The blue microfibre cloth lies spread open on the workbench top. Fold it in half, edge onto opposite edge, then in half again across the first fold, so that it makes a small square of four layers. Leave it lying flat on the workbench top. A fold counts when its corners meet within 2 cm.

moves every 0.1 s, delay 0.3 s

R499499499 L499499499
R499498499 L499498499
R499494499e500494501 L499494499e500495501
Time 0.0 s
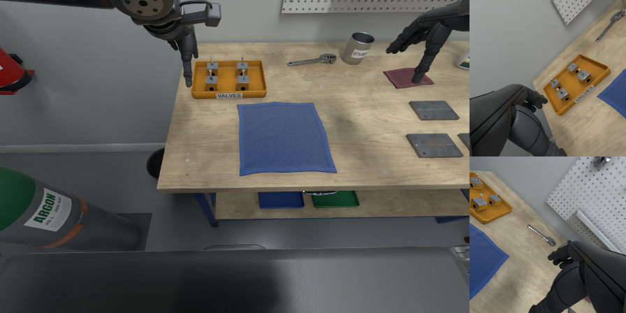C559 R586555336500600500499500600080t513490603i518589604m503590605r489590602l476588586e622515246 L478561341500600500501500400081t513510603i518411604m503410605r489410602l476412586e410505286

R499488498e500488501 L499489499e500489501
R499482498e500482501 L499483499e500483501
R499476498e499477501 L499477498e500478500
R499471499e499473501 L499471498e500475500
R499467499e498471501 L499468499e500473499
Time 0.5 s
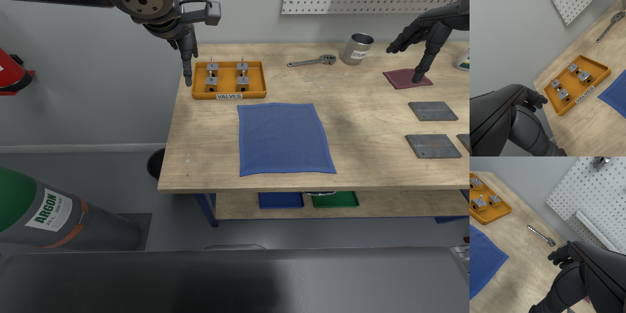C559 R586555336500600500499500600080t513490603i518589604m503590605r489590602l476588586e622515246 L478561341500600500501500400081t513510603i518411604m503410605r489410602l476412586e410505286

R499470499e499472501 L499470499e501474500
R499473499e499473501 L499473499e501475500
R499474499e499474501 L499474499e500475501
R499474499e500474501 L499474499e500475501
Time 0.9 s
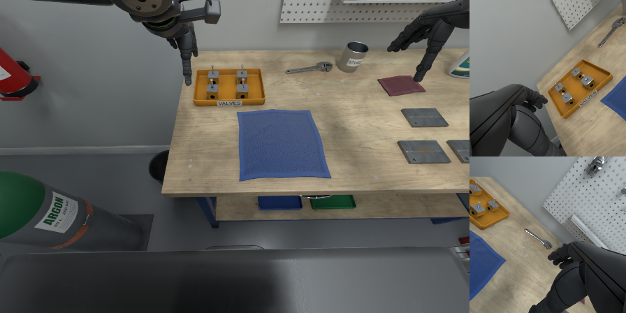C559 R586554336500600500499500600080t513490603i518589604m503590605r489590602l476588586e622515246 L478560341500600500501500400081t513510603i518411604m503410605r489410602l476412586e410505286

R499473498e500473501 L499473499e500474501
R499472498e500472501 L499473498e501473501
R499472498e499472501 L499472498e501473501
R499472499e499472501 L499472498e501474500
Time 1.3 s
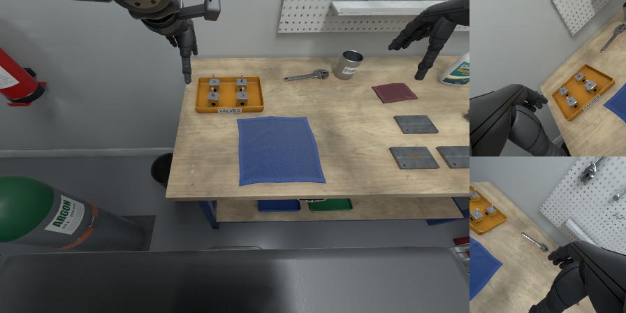C559 R586554336500600500499500600080t513490603i518589604m503590605r489590602l476588586e621514246 L478559342500600500501500400081t513510603i518411604m503410605r489410602l476412586e410505285

R499474499e499474501 L499474499e501475501
R499474499e499474501 L499475499e501475501
R499474499e500474501 L499475499e501475501
R499474498e500474501 L499475499e500475501
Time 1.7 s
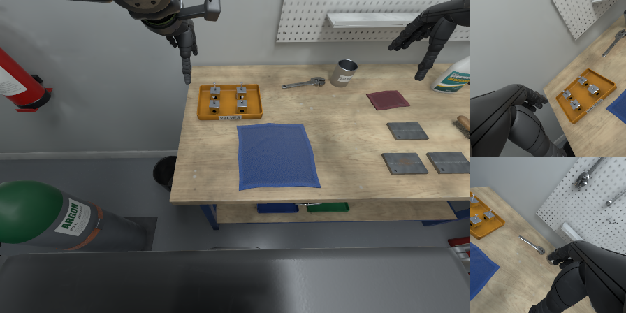C559 R586554336500600500499500600080t513490603i518589604m503590605r489590602l476588586e621514246 L478559341500600500501500400081t513510603i518411604m503410605r489410602l476412586e410505285

R499474498e500474501 L499474498e500475501
R499474498e500473501 L499474498e500475501
R499473499e499473501 L499473499e501474501
R499473499e499473501 L499474499e501475501
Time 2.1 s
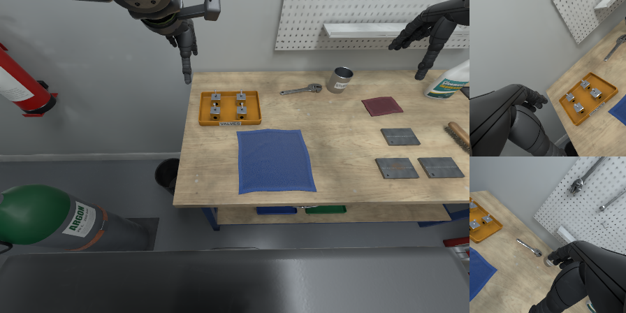C559 R586554336500600500499500600080t513490603i518589604m503590605r489590602l476588586e621514246 L478559341500600500501500400081t513510603i518411604m503410605r489410602l476412586e410505285

R499474499e499474501 L499475499e501475501
R499478498e500476501 L499478498e500476502
R499483498e501479501 L499483498e500479502
R499489498e501486501 L499489499e500486502
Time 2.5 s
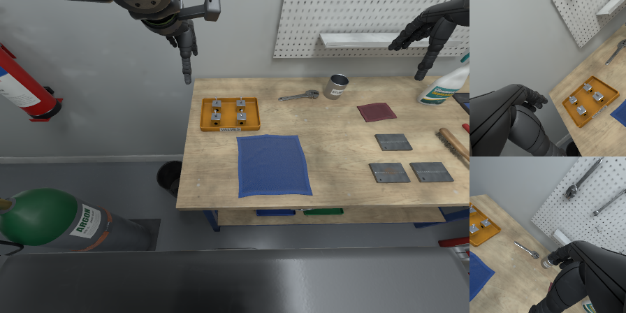C559 R586554336500600500499500600080t513490603i518589604m503590605r489590602l476588586e621514246 L478559341500600500501500400081t513510603i518411604m503410605r489410602l476412586e410505285

hold
hold
hold
hold
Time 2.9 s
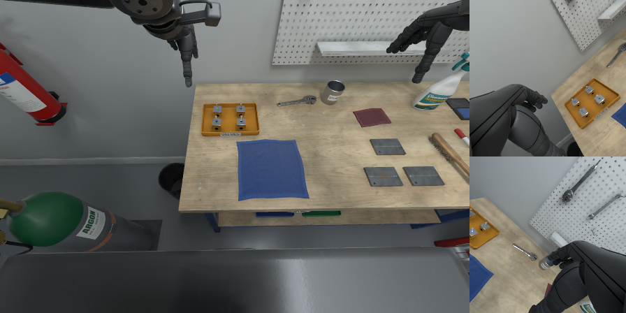C559 R586555336500600500499500600080t513490603i518589604m503590605r489590602l476588586e622515246 L478561341500600500501500400081t513510603i518411604m503410605r489410602l476412586e410505286

hold
hold
Rr500495501l500499500 L499499498
Ri501500500m501500500r500472498l501485506
Ri502500500m502500500r501448478l504459500
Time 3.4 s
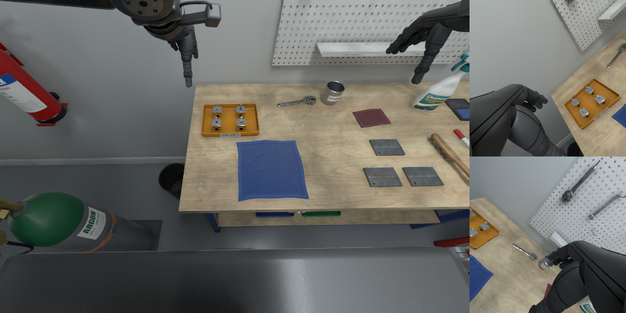C559 R586556336500600500499500600080t513490603i518589604m503590605r489590602l476588586e622515246 L478561341500600500501500400081t513510603i518411604m503410605r489410602l476412586e410505286

Rr502452460l506447479
Rr501472457l504461462
Rr501492475l502484464
Rr501499492l500499482
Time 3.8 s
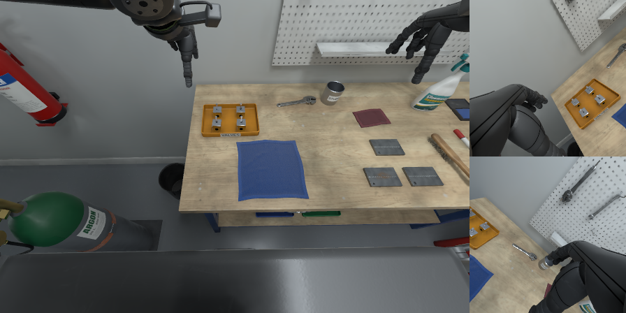C559 R586556336500600500499500600080t513490603i519589604m505590605r491549593l479560591e622515246 L478561341500600500501500400081t513510603i518411604m503410605r489410602l476412586e410505286

Rr500500498l500500494
R501505496t500505501i500492501m500495500r500501497l500500498
R504517491t500510501i500487501m500489500
R509532484t500511501i500486501m500488500
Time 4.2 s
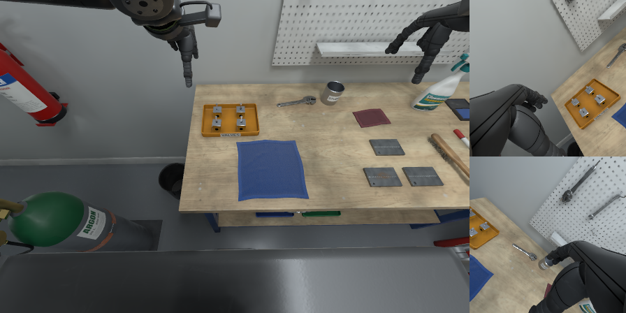C559 R586556336500600500499500600080t513489603i520589604m505590605r492533559l482533552e622515246 L478561341500600500501500400081t513510603i518411604m503410605r489410602l476412586e410505286

R512544479t500513500i500489500m500488500r500500499e519548485
R513552476t500512500i500489500m500488500e515543480
R511557474t500512500i500489500m500488500e506517476
R510559473t500507500i500498500
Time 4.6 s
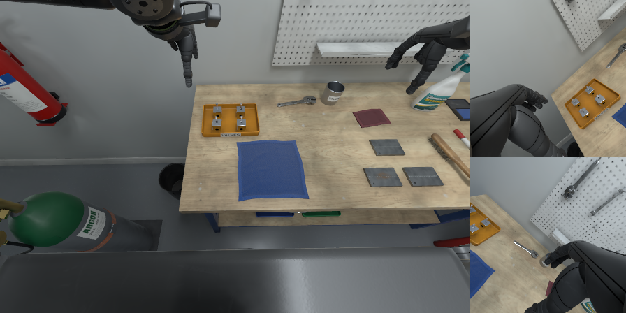C559 R589563333500600500499500600065t513499605i520575606m505579605r492534556l482532551e625521244 L478561341500600500501500400081t513510603i518411604m503410605r489410602l476412586e410505286

R508561472t500511499i500496499m500496499r500500499l501501499
R504562473t500499500i500498500m500499500r500500499l501500500
R501563474t500503500i500496500m500497500r500499500
R497563476t501514497i500493499m500491498r500500499l500500499
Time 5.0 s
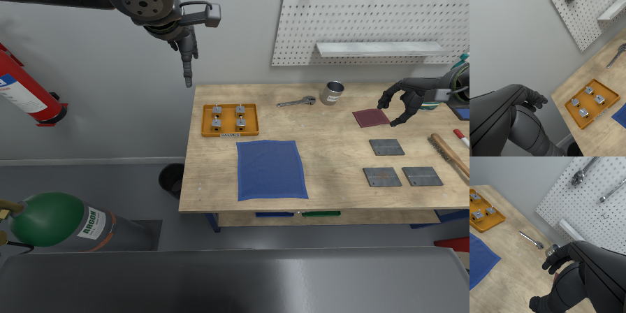C559 R593583325500600501499499600042t513512605i520566606m505566605r492534556l482532551e627529236 L478561341500600500501500400081t513510603i518411604m503410605r489410602l476412586e409506286

R492563478500499500500t500501500i500499500m500499500r500500501l500500499
R485562481t500507499i500496499m500496499r500501500
R478561483t499494501i500502500m500502501r500500501l500500501
R472559486m500501501
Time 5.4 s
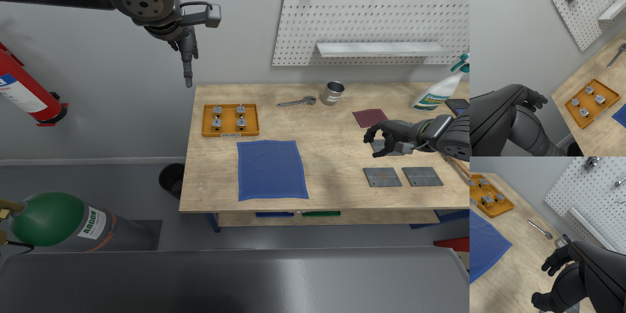C559 R594606317500600500499500600027t513521603i520560605m505561604r492534555l482533550e628529233 L478561342500600500501500400081t513510603i518411604m503410605r489410602l476412586e410506286

R466556489500500499500t500496501i500503501
R461553492
R457550494
R456545496
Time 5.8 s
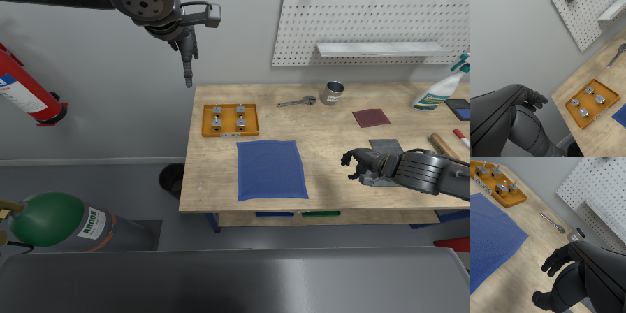C559 R586628311499600500498500600031t512517604i520561605m505562605r492534556l482533550e630543238 L478561342500600500501500400081t513510603i518411604m503410605r489410602l476412586e410506286

R460537498
R468526498
R481514498
hold
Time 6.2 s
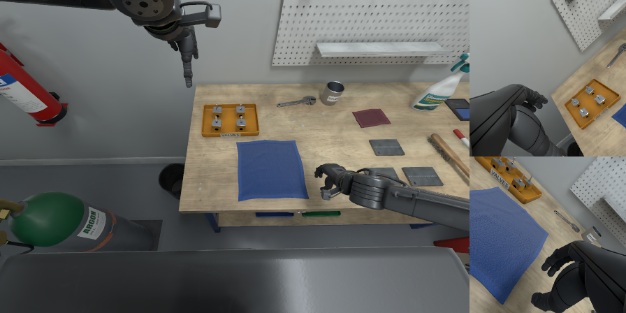C559 R572645310500600500498500600033t513516605i520563606m505562605r492534556l482533550e628565246 L478561341500600500501500400081t513510603i518411604m503410605r489410602l476412586e410506286

hold
hold
hold
R499499500
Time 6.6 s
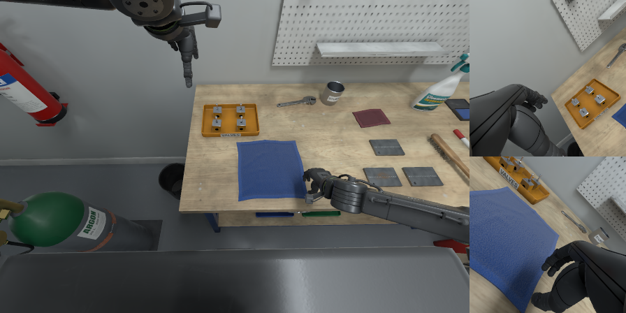C559 R566651310500600500498500600033t513516605i520563606m505562605r492534556l482533550e625576249 L478561341500600500501500400081t513510603i518411604m503410605r489410602l476412586e410506286

R499504500
R499514499
R500525499
R501533499
R500533499
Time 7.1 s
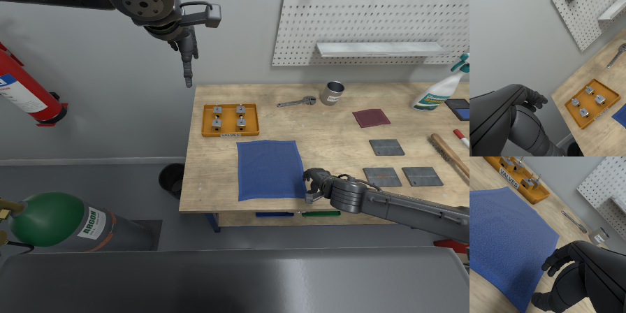C559 R565652310500600500498500600033t513516605i520563606m505562605r492534556l482533550e625576249 L478561341500600500501500400081t513510603i518411604m503410605r489410602l476412586e410506286

R500529499
R499521499
R500511499
hold
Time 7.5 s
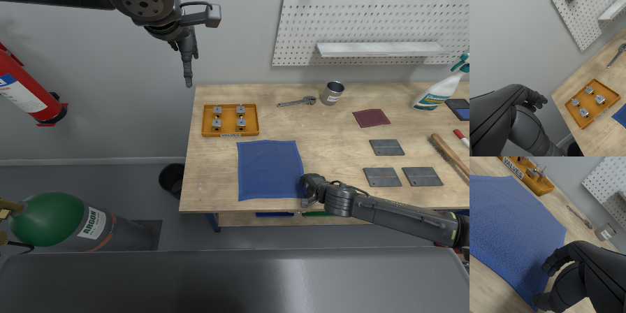C559 R566663310500600500498500600033t513516605i520563606m505562605r492534556l482533550e622582250 L478561341500600500501500400081t513510603i518411604m503410605r489410602l476412586e410506286

hold
hold
R500503499t500503500i501498500m500499500
R500501498t500506500i500495500m500496500
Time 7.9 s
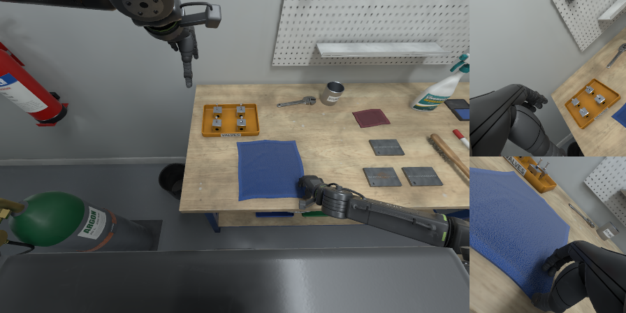C559 R566666311500600501498499600033t512516604i519562605m505562605r492534556l482533550e621585250 L478561342500600500501500400081t513510603i518411604m503410605r489410602l476412586e410506287

hold
Ri500495500m500496501
Rt500505500i500494500m500496501
Rt500505500i500494500m500495500
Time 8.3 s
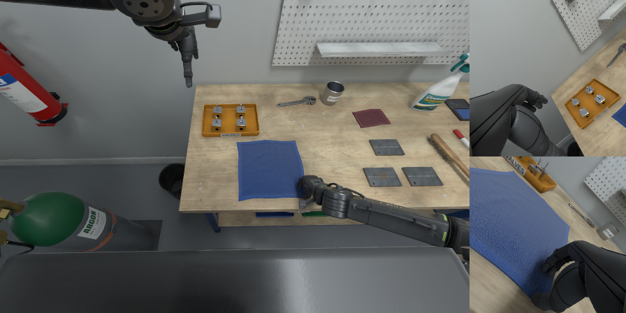C559 R566666310500600500498500600029t512518605i520561606m505560605r492534556l482533550e621584250 L478561342500600500501500400081t513510603i518411604m503410605r489410602l476412586e410506286

Rt500505500i500494500m500495500
Rt500505500i500494500m500495500
Rt500505500i500493500m500495500
Rt500506500i500493500m500495500
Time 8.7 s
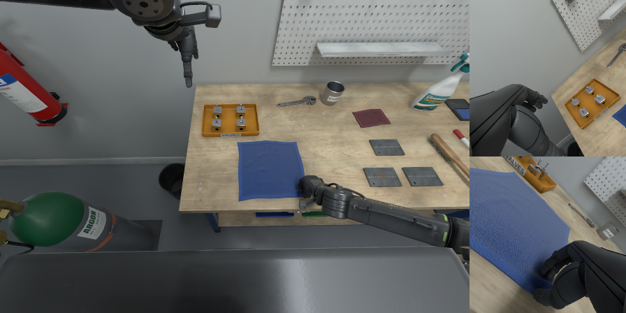C559 R566665310500600501498499600019t512523605i520555606m505555605r492534556l482533550e621584250 L478561342500600500501500400081t513510603i518411604m503410605r489410602l476412586e410506286

Rt500506500i500493499m500495500
Rt500506499i500492499m500495500
Rt500507499i500493499m500495500
Rt501508499i500493499m500495500
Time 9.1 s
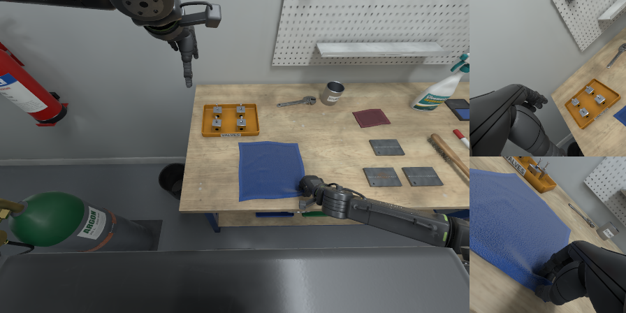C559 R566665310500600501498499600008t512528605i520548606m505549605r492534556l482533550e621584250 L478561342500600500501500400081t513510603i518411604m503410605r489410602l476412586e410506286

Rt501503499i499498499m500494500
Rm500494499
Rt501508498i498495498m500497498
R500500498t501514497i499493498m499497498r500500498l500500499
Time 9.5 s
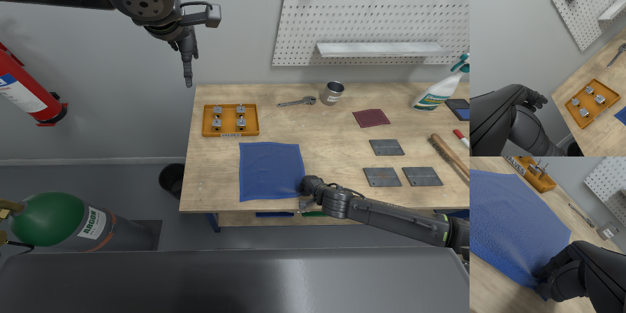C559 R566665310500600500498500600003t512529606i521544606m506546606r492534556l482533550e621584250 L478561342500600500501500400081t513510603i518411604m503410605r489410602l476412586e410506286

R500493499t502519495i498492497m499495497l501500498
R500484502499499500500t502519494i498492497m499494497r500500497
R500474507498499500500l501500498
R500467513496500500500r500500498l501500498
R499466519494500500500r500500498
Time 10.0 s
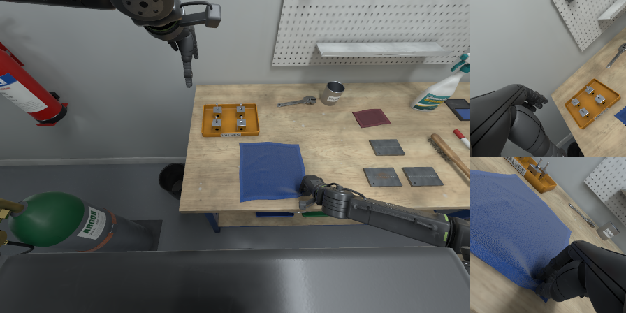C559 R566665310500600500498500600001t511529606i521542606m505544606r492534555l482533550e621584249 L478561341500600500501500400081t513510603i518411604m503410605r489410602l476412586e410506286

R499468523493500499500r500500498l500500498
R499474525493500499500r500500498l500500498
R499480523493500500500r500500498l500500498
R500487516r500500498l500500498
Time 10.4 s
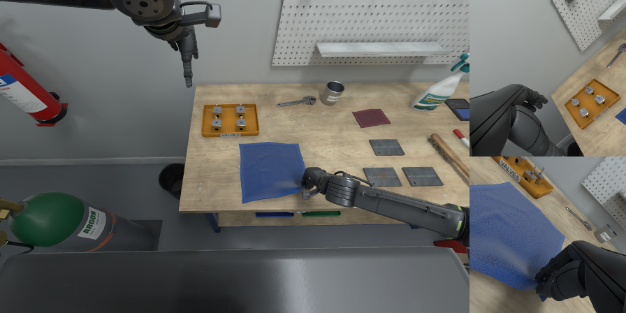C559 R566655314500600496498504600001t512530606i521542606m505544606r492534552l483533547e623579252 L478561341500600500501500400081t513510603i518411604m503410605r489410602l476412586e410506286

Rm499493497r500500498
Rr500501498l500501499
Rl500501499
hold
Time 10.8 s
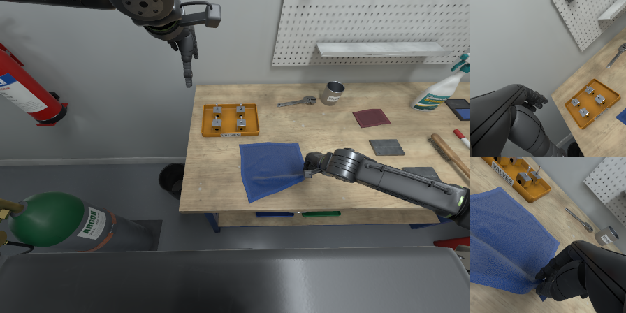C559 R566648321500599488498512599001t512530606i521542605m505544606r492533550l482533545e622578257 L478561341500600500501500400081t513510603i518411604m503410605r489410602l476412586e410505286

Rr499501499l500501499
hold
hold
R498499498r500501499l500501500
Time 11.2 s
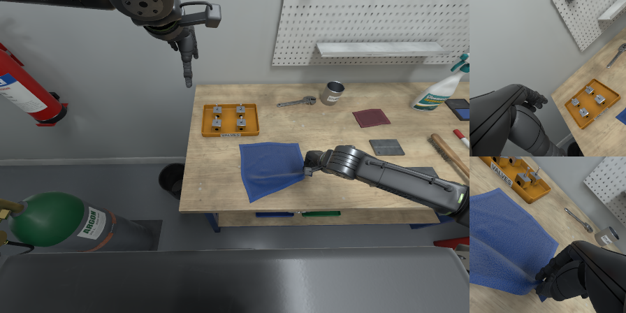C559 R566647322500599487498513599001t511529606i521542605m505544606r492535548l482534543e622578257 L478561341500600500501500400081t513510603i518411604m503410605r489410602l476412586e410505286

hold
hold
Rr500501500
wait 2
R501495513496500499500
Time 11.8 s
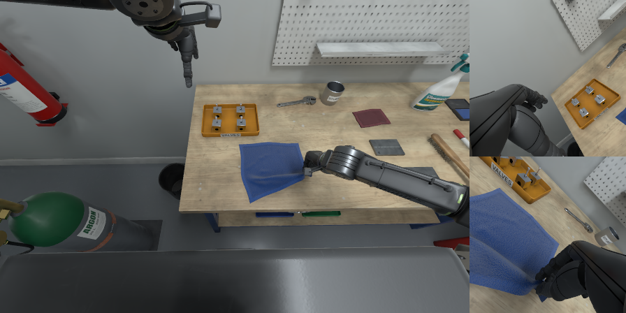C559 R566647322500599488498512599001t511529606i521542605m505544606r492536547l482535543e622578257 L478561341500600500501500400081t513510603i518411604m503410605r489410602l476412586e410505286

R502491527492500499500
R504490544488500499500
R504493553486499500500
R504501557485499500500
R503510556486499500500e462511550
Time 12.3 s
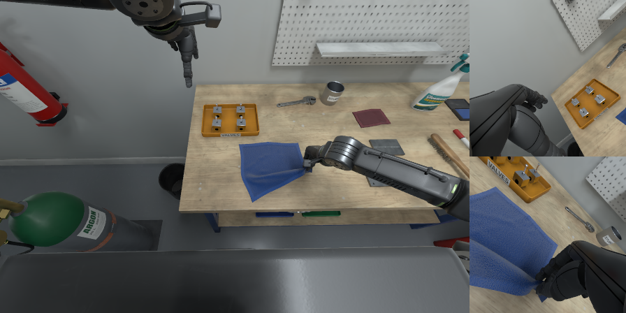C559 R566645328501598482498518598001t511529606i521541605m505544606r492536547l482535543e620579261 L478561341500600500501500400081t513510603i518411604m503410605r489410602l476412586e410506286

R503522548488500499500t503519494
R503530539490500499500
R502533524494500499500
R501530512497500499500
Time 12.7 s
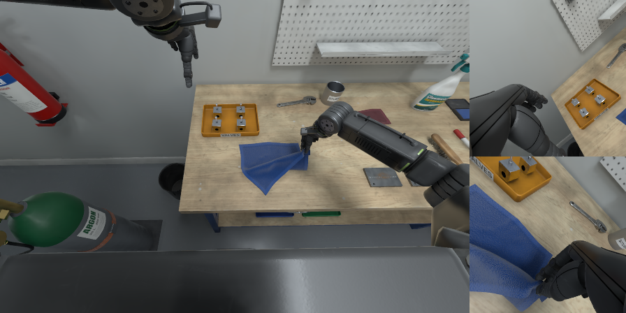C559 R568647347501593464497536593001t511529606i521541605m505543605r492536547l482535543e610583276 L478561341500600500501500400081t513510603i518411604m503410605r489410602l476412586e410505286

R500520504
R500510500i497492497
hold
Rm500493497
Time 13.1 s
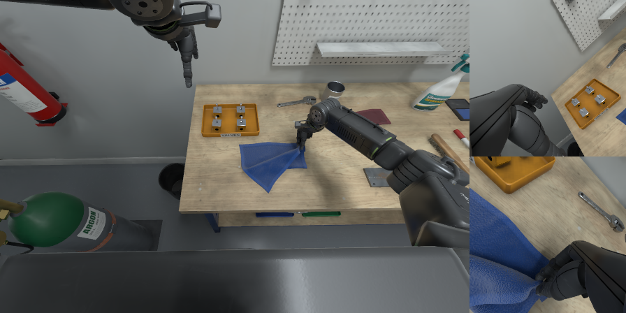C559 R569658355501590456497544590001t511529606i521541605m505543605r492536547l482535543e598587286 L478561341500600500501500400081t513510603i518411604m503410605r489410602l476412586e410505285

R500500499
hold
hold
Rt502512496i498500499m500500498r500499501l500500501
Rt501498498i499511501m500511499r500499502l500499503
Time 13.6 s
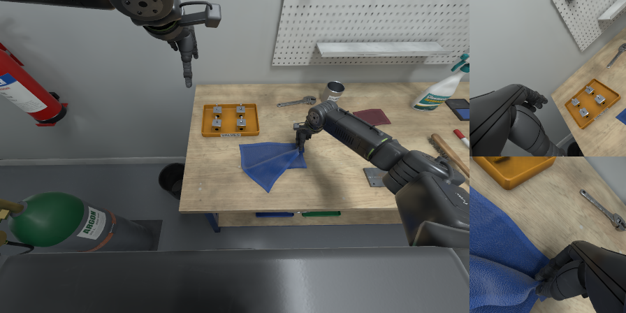C559 R569659356502590456498544590000t512529606i522540605m505543606r492536547l482535543e597588287 L478561341500600500501500400081t513510603i518411604m503410605r489410602l476412586e410505285

Rt501489499i500519501m500518500r500498507l501498504
Rt501486499i500520499m500518500l501498505
Rt500487499i499516498m500511500
Rt500494500i499507499r500499502l500499503
Rr500500502
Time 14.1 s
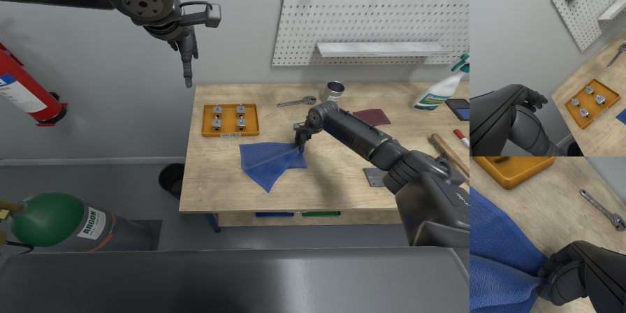C559 R569659356502590456498544590017t512525605i521552606m506556605r492534551l482534546e597588287 L478561341500600500501500400081t513510603i518411604m503410605r489410602l476412586e410505285

R499497499
R499489502501500500500t500501500i500499500m500499500
R499480506502500500500
R499471509504499500500
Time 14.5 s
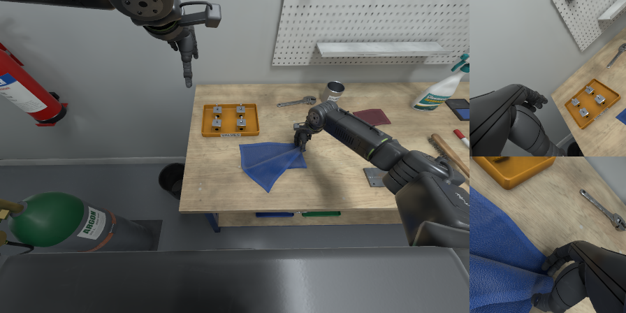C559 R569659356502590456498544590035t512515605i520563605m506563605r492534555l482533550e597588287 L478561341500600500501500400081t513510603i518411604m503410605r489410602l476412586e410505285

R497467507504498500500
R489468495506494501500
R479472480507489501500
R473478465508484501500
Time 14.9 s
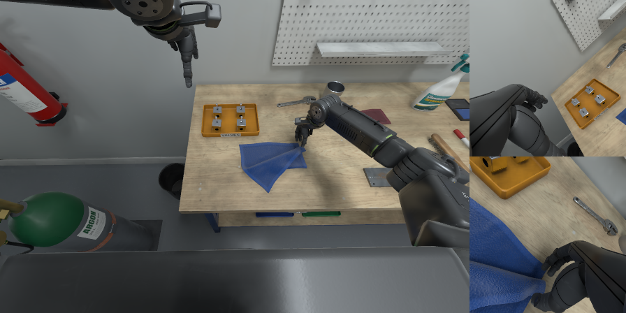C559 R569652358502591459497541591033t512516605i520562605m506562605r492534556l482533550e598587287 L478561341500600500501500400081t513510603i518411604m503410605r489410602l476412586e410505285

R469484457508482502500e523495479
R468490455508481503500
R467495455508481503500
R468500457508481504500
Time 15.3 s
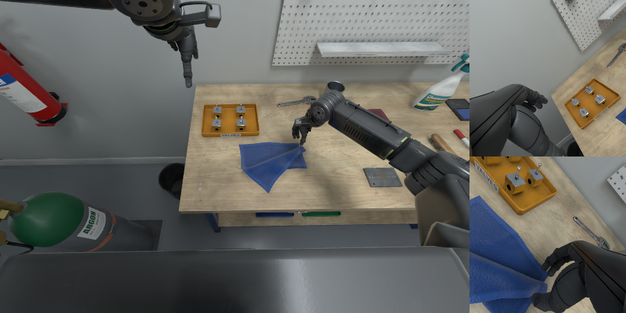C559 R562643352506595468484532593033t512516605i520562605m506562605r492534556l482533550e604584283 L478561341500600500501500400081t513510603i518411604m503410605r489410602l476412586e410505285

R468504458508481504500
R468507460509482505500
R468509462509482506500
R469512463508482506500
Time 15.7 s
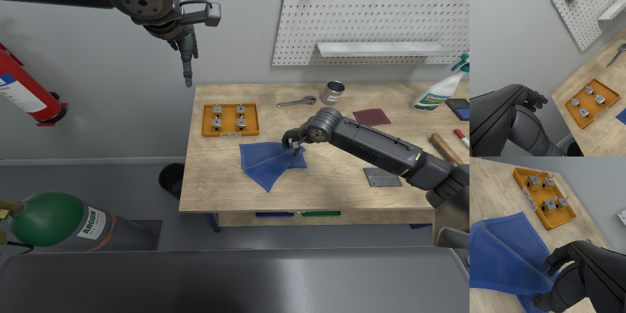C559 R551641338509598480462522590033t512516605i520562605m506562605r492534556l482533550e611583276 L478561341500600500501500400081t513510603i518411604m503410605r489410602l476412586e410505286

R470514464508482507500
R473514468507484506500
R478512473506486506500
R486507482504491504500
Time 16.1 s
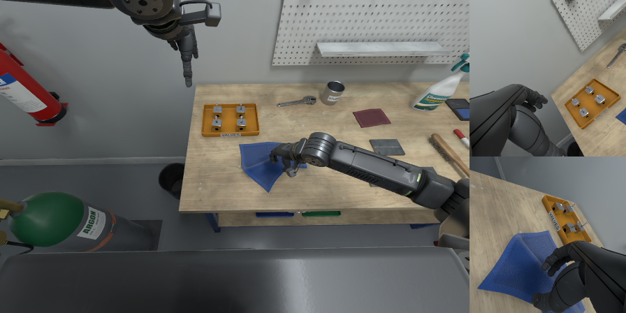C559 R540645325506600493442509581033t512516605i520562605m506562605r492534556l482533550e613586270 L478561341500600500501500400081t513510603i518411604m503410605r489410602l476412586e410505286

R493503491
hold
hold
hold
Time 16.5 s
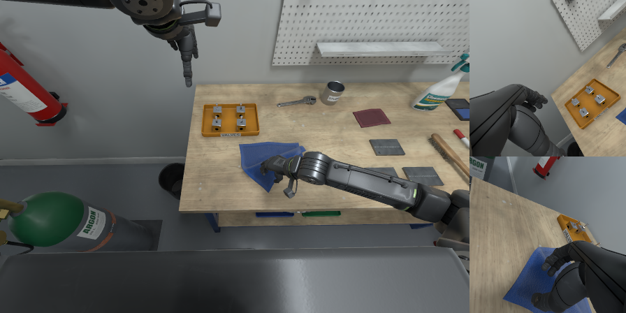C559 R533649317501600500430500571033t512516605i520562605m506562605r492534556l482533550e613589266 L478561341500600500501500400081t513510603i518411604m503410605r489410602l476412586e410505286

R500512499500501500500
R500524499500502500500
R500533499500503500500
R500535499
R501531499
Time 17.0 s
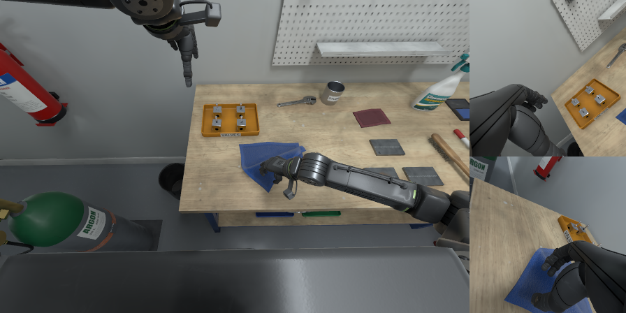C559 R532650317500600501430500571033t512516605i520562605m506562605r492534556l482533550e613589265 L478561341500600500501500400081t513510603i518411604m503410605r489410602l476412586e410505286

R500524499500501500500
R500514499
hold
hold
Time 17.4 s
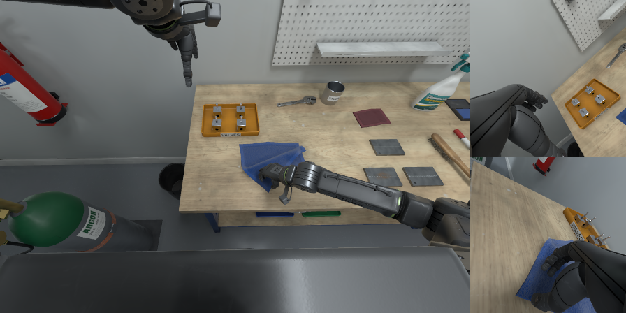C559 R533662317500600500432500573033t512516605i520562605m506562605r492534556l482533550e610594264 L478561341500600500501500400081t513510603i518411604m503410605r489410602l476412586e410505286

Rm500501501
Ri500500501
Rt500503500i500499501m500498501
Rt500505500i500496500m500496500
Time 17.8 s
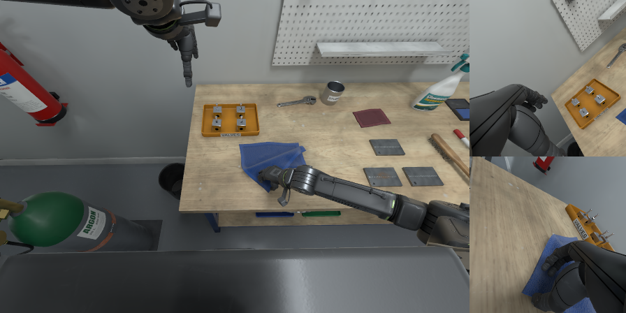C559 R533665317500600500432500573033t512516605i520562605m506562605r492534556l482533550e609596263 L478561341500600500501500400081t513510603i518411604m503410605r489410602l476412586e410505286

R500501499i500494500m500495500
Rt500505500m500495500
Rt500505500i500495500m500495500
Ri500494500m500495500
Rt500504500i500494500m500495500
Rt500505500i500494500m500495500
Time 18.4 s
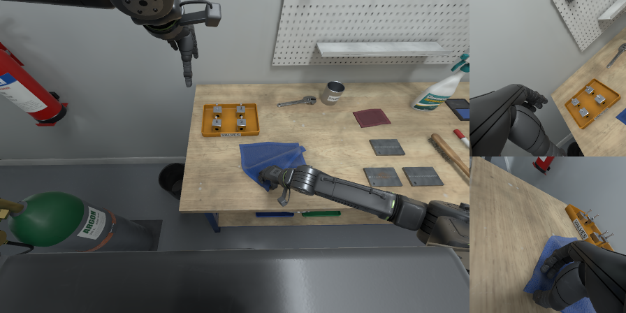C559 R533665317500600501432499573024t512521605i520558605m506557605r492534556l482533550e609596263 L478561341500600500501500400081t513510603i518411604m503410605r489410602l476412586e410505286

Ri500494500m500495500
Rt500505500i500494500m500495500
Rt500505500i500494500m500495501
Rt500505499i499493499m500495500
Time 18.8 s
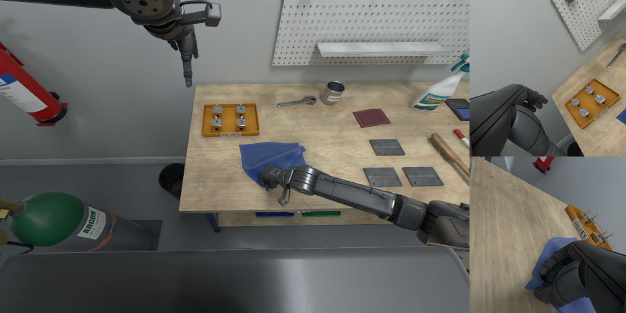C559 R533665317500600500432499573013t513526605i520552606m506552605r492534556l482533550e609596263 L478561341500600500501500400081t513510603i518411604m503410605r489410602l476412586e410505286

Rt500506500i499493499m500495500
Rt500507499i499493498m500494499
Rt500502499i500493498m500494499
Rt500506498i499496499m499497499
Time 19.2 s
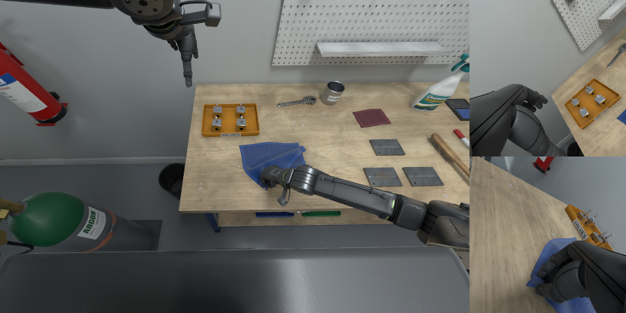C559 R533665317500600500432499573004t513529605i521546606m506547606r492534556l482533550e609596263 L478561341500600500501500400081t513510603i518411604m503410605r489410602l476412586e410505286

Rt501512496i498495498m499495497r500500499l500500499
Rt501517495i497494498m499494497r500500497l501500498
R501500499t502518494i498493497m499493496
R500493500l501501498e501495505
